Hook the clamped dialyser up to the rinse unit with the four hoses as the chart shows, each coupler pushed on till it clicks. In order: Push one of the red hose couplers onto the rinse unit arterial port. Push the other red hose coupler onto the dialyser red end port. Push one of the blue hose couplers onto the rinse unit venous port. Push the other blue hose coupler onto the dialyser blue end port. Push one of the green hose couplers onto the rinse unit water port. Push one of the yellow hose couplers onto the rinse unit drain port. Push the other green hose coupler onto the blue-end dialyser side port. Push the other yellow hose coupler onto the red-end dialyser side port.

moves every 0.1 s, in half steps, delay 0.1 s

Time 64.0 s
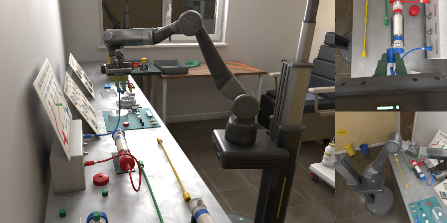C521 R449597568519586452407501464017e523521572

R472590534502508501500
R480582519500506500500
R489570509
R496562501
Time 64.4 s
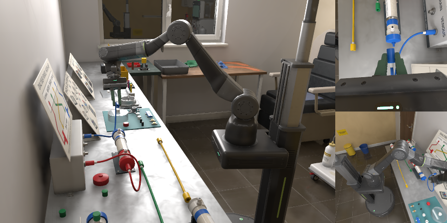C521 R442619576516586451405501470017e513531576

R499562496502502501500
R503562490
R505560489
R506560487
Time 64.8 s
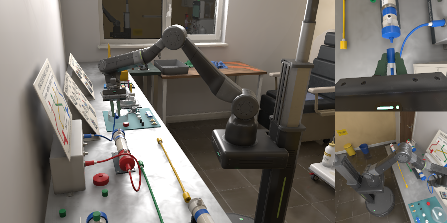C521 R441633576515586451404501471017e508536577

R506558487
R506548487499500502500
R505536491
R504518495
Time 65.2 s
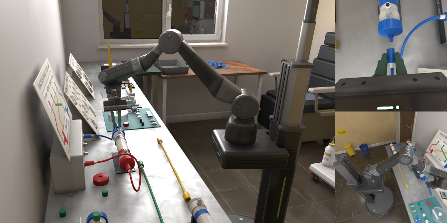C521 R442645573515586451404500471017e505540576

R503506497
hold
hold
hold
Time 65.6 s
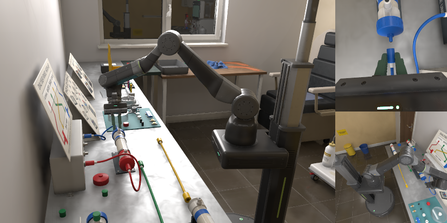C521 R442648573515586451404500471017e504541576

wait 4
R502498494
R500496492
R501494488502500501500
R503496488
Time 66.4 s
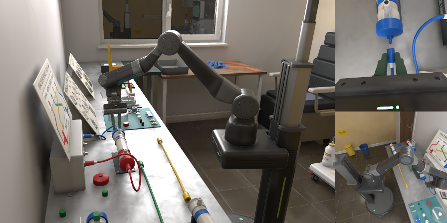C521 R442648572515586451404500471017e504541576

R505498489
R503498488
R503498488
R506498487
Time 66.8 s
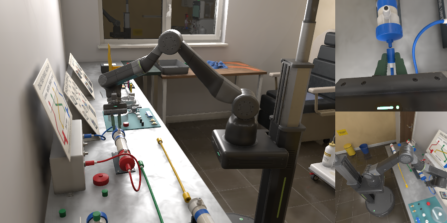C521 R442648569515586452404500471017e504540574

R506498487
R506498487
R506498485498500499500
R507498481
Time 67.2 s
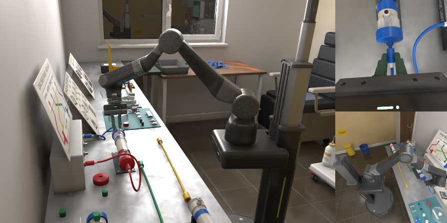C521 R443648568514587452404500471017e505539573

R508498479496500499500
R508498477
R509498476
R510498474
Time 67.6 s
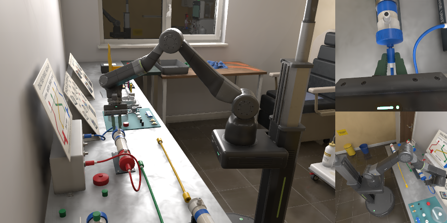C521 R443648567514587452404500472017e505538572

R511498470492498498500
R511498468
R511496470
R512496466
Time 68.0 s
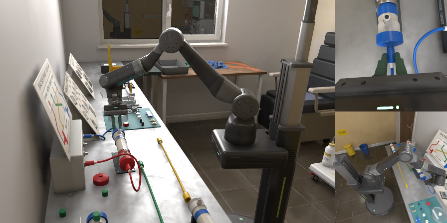C521 R443648566514587452404500471017e506538572

R513496462
R503498497500500500500 B500500500
hold
hold
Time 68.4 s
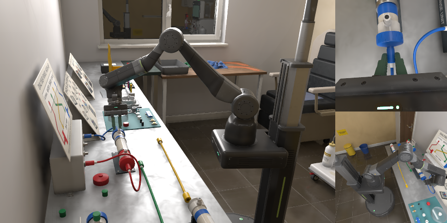C521 R443648566514587453404500471017e506538571

hold
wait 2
R504498495
R502498499
R501498502
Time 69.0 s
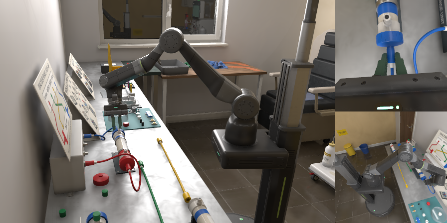C521 R443648566514587453404500471017e506538572

R500498506
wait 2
R501498504
R501498502502500501516
hold
R501498502
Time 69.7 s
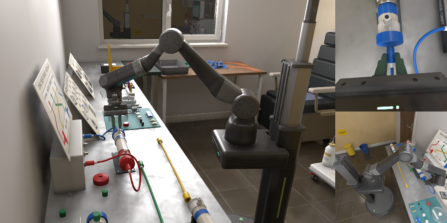C521 R443648566514587452404500471017e505539572

hold
hold
R502498501
R502496501
